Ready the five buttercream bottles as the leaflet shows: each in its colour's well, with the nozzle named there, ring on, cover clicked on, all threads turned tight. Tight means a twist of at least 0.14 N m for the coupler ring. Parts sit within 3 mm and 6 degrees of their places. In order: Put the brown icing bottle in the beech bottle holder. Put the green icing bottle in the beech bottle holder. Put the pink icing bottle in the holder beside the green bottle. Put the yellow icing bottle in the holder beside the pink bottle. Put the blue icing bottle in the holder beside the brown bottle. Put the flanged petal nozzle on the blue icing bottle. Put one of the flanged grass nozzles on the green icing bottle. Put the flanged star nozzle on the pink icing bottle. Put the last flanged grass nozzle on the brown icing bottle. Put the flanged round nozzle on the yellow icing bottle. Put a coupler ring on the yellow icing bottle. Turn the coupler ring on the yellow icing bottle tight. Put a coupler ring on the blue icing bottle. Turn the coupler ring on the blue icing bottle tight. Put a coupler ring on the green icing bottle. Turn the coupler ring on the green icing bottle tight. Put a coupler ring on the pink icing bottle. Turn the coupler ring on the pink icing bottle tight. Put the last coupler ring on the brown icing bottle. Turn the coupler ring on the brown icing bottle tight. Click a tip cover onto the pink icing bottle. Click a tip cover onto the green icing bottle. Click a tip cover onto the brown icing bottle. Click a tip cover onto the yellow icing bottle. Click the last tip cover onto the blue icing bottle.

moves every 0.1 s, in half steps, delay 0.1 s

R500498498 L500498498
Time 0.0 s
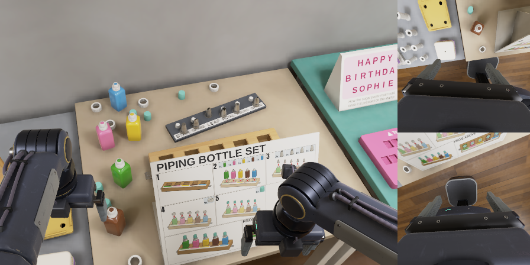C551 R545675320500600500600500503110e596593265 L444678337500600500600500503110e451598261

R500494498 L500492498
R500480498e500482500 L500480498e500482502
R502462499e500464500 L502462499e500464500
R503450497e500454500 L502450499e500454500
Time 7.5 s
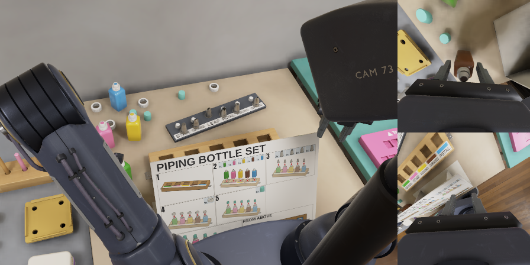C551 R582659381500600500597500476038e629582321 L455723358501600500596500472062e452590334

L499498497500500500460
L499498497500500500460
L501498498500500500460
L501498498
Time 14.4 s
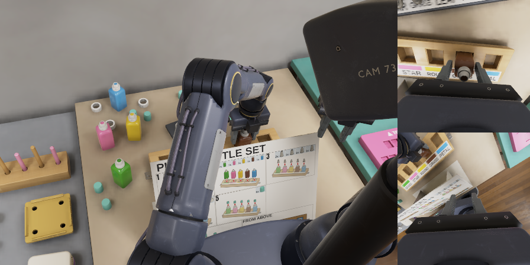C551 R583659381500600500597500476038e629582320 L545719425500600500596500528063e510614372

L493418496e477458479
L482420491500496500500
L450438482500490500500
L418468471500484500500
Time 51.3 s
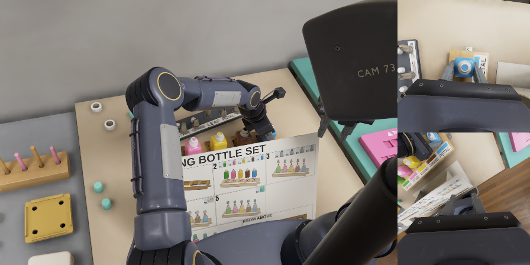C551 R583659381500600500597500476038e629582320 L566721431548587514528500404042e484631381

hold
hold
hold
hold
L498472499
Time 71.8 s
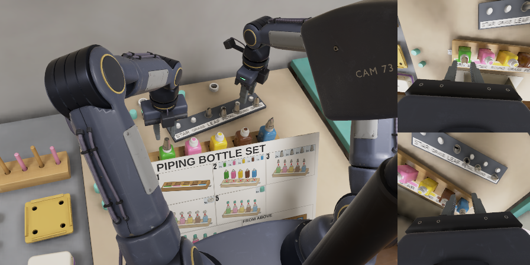C551 R542700450500600500556500583038e585605395 L484697411500600500595500532042e462595349

R446566557 L428516554500478500500
R460568544502500501500 L426538558500476500500
R472570530 L425544559500476500500
R485564515 L424548561500476500500
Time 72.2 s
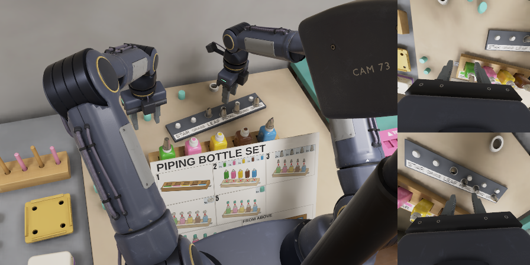C551 R533714460500600500555500583038e576621403 L468703423501600500588500547052e458603357

R495550504 L424548561502476501500
R500528500 L423548558501476503500
L426548558502478501500
L428548557502478501500
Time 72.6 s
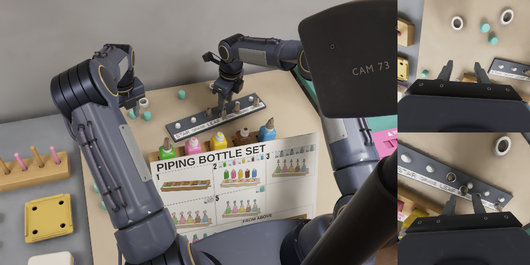C551 R533722461500600500555500583038e574625405 L453713436501600499579500561052e456618366

L433546553502480501500
L443544547502482501500
L449546540502484501500
L468546526
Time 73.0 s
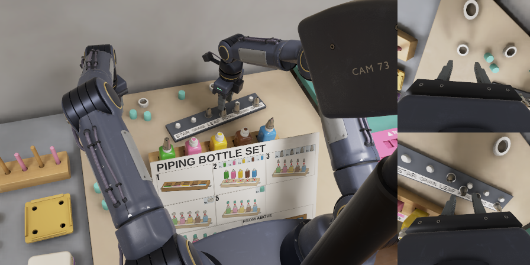C551 R533721461500600500555500583038e574625405 L440723446501600500571500571052e455637374

L488542509502496501500
L499526502
L501508498
hold
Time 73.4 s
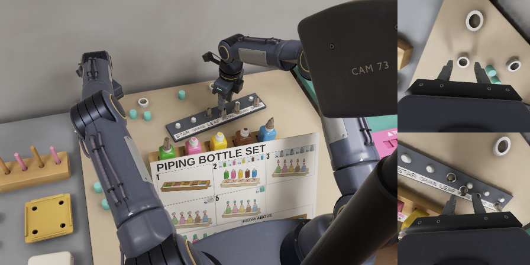C551 R533721461500600500555500583038e574625405 L438729447500600500569500572052e455644375

hold
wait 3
L504496497
hold
hold
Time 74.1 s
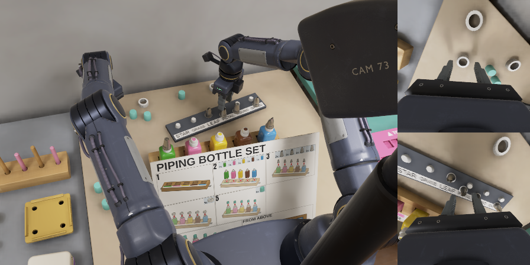C551 R533721461500600500555500583038e574625405 L438729447500600500569500572052e455643375

hold
R501520498
R502540496
R502548496
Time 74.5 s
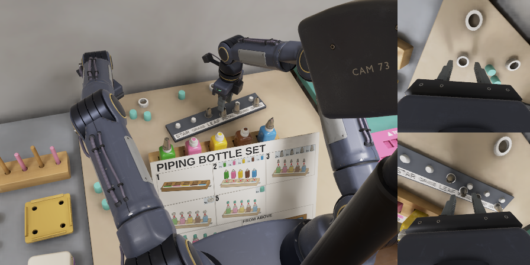C551 R533725461500600500555500583038e574628406 L438729447500600500569500572052e455643375

R501536498500500500500
R501520498
hold
R501500498
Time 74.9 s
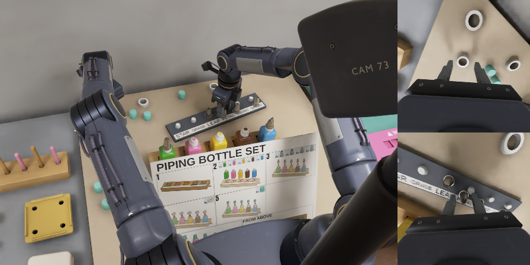C551 R533731461500600500555500583038e573631407 L438729447500600500569500572052e455643375

R502500496500500500462
hold
R501498498
hold
hold
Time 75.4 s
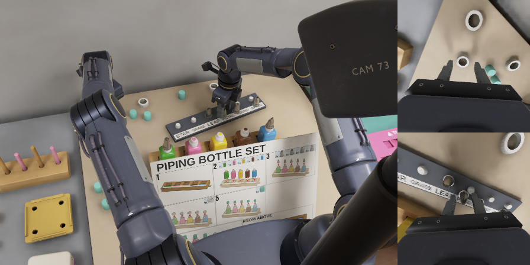C551 R533731461500600500555500583038e573631407 L438729447500600500569500572052e455643375

hold
hold
hold
hold
hold
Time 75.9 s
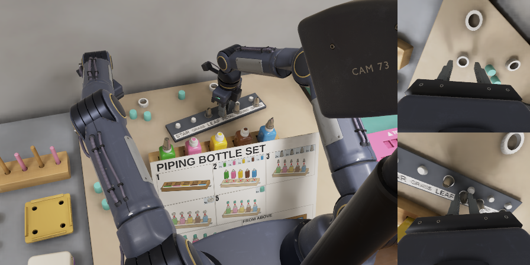C551 R533731461500600500555500583018e573631407 L438729447500600500569500572052e455643375

hold
hold
R500474496500502500500
R497448489500504500500
R486430472500512500500e507452483
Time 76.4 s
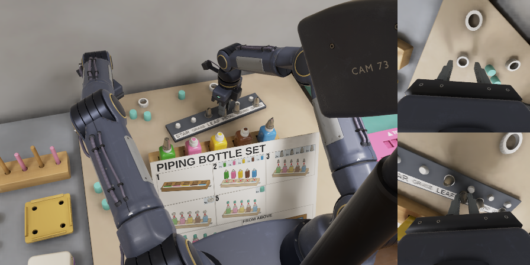C551 R532724460500600500557500582018e573627406 L438729448500600500569500572052e455643375

R475432450500520500500
R465440434500526500500
R459446424500530500500
R456452417500534500500
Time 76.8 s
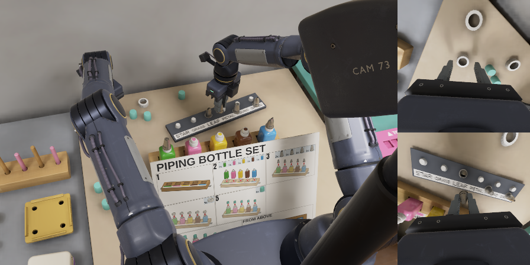C551 R524712446500600501572500569018e572614399 L438729447500600500569500572052e455643375

R454458416500536500500
R454462416498536499500
R456464417497534501500
R457464420499534502500
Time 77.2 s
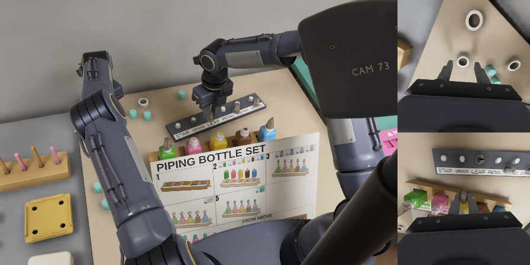C551 R516706431500600500586500552018e567603390 L438729447500600500569500572052e456643375

R461468425500532500500
R465476431500528500500
R468482437500526500500
R478498456500518500500
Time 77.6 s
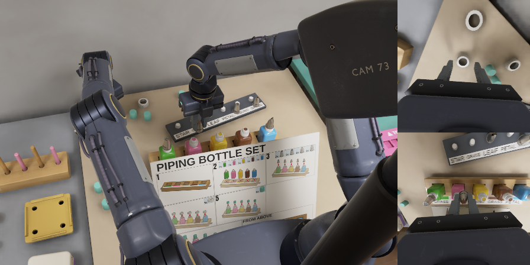C551 R508701417500600501595500532018e563597381 L438729447500600500569500572052e456643375

R488512475498510499500
R497514489
R500504496499502502500
hold
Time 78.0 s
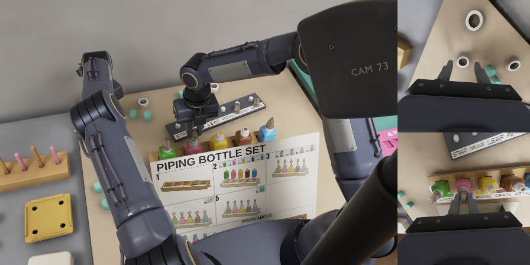C551 R506702414500600500596500528018e560597381 L438729447500600500569500572052e456643375

hold
hold
R503510499
R502520496501500498500
R502524496
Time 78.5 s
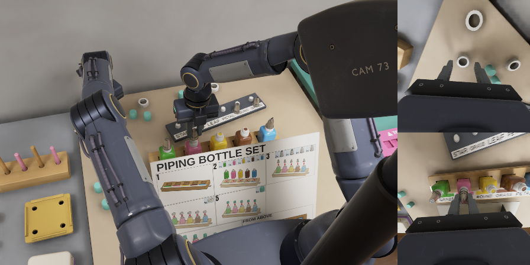C551 R507704414500600500596500528018e560598381 L438729447500600500569500572052e456643375

R501518498
R503512499
hold
hold
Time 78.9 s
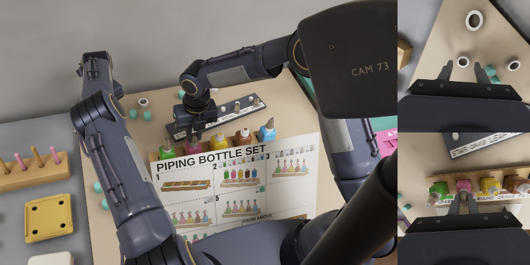C551 R506707414500600500596500528018e559599382 L438729447500600500569500572052e456643375

R501500498500500500513
hold
hold
hold
hold
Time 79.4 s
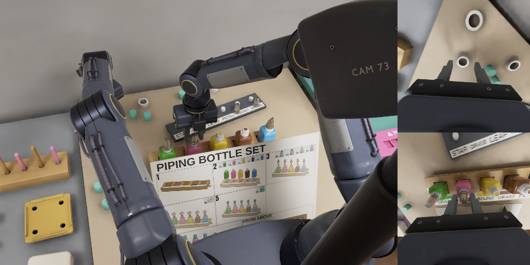C551 R506708413501600500596499528031e558599382 L438729447500600500569500572052e456643375

hold
R503472499502500501507
R505446503
R517434516
R528446536
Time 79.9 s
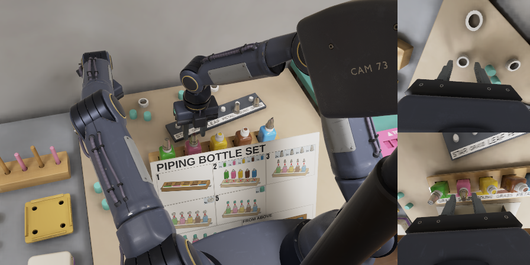C551 R507701414500600501596500528038e562595380 L438729447500600500569500572052e456643375

R546474559
R556504573
R562524579
R562532583
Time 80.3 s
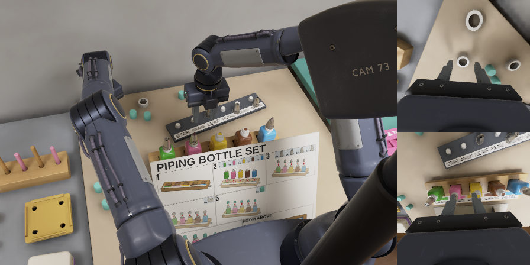C551 R517698429500600500596500528038e568598385 L438729447500600500569500572052e456643375

R563536582
R563536582
R563536582
R561536581
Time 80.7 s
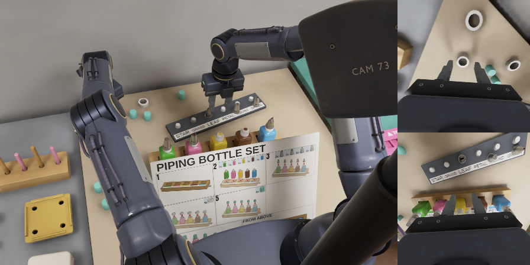C551 R530706446500600500596500528038e572606394 L438729447500600500569500572052e455643375

R556536573502498501500
R552536569
R548538562
R543540555500500500500
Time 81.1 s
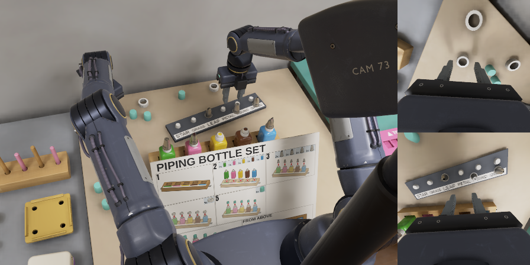C551 R540713460500600500596500528038e576617401 L438729447500600500569500572052e455643375

R528540533
R511538513
R502522501
R501508498
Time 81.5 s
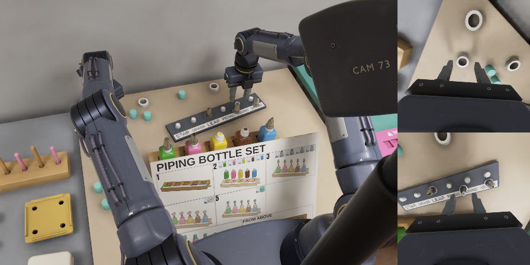C551 R544721466500600500596500529038e577624405 L438729447500600500569500572052e455643375

hold
hold
hold
R500518496
R499538493500502500500
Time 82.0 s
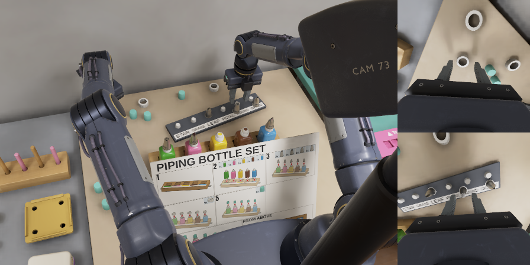C551 R544721466500600500596500528038e576625405 L438729447500600500569500572052e455643375

R501548494
R499538497
R501522498
R501506498
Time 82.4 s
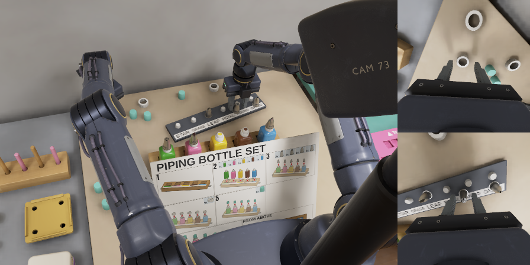C551 R544730466500600500596500528038e575629407 L438729448500600500569500572052e455643375

hold
R499498497500500500462
hold
hold
hold
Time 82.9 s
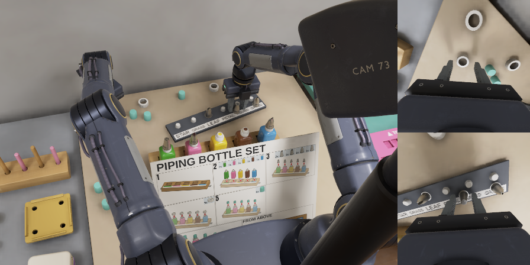C551 R544731466500600500596500528038e575629407 L438729447500600500569500572052e455643375

hold
hold
hold
hold
R502474496
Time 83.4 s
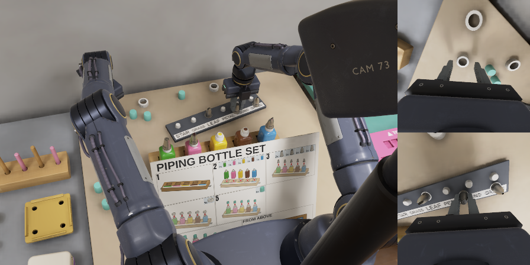C551 R544731466500600500596500528018e575629407 L438729447500600500569500572052e455643375

R501446494
R501424482
R502422467
R503424447e523430467
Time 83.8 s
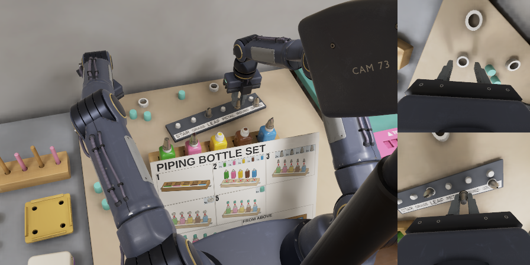C551 R544718462500600500596500528018e577619403 L438729447500600500569500572052e455643375

R501432430
R502442417
R501452410
R504460404
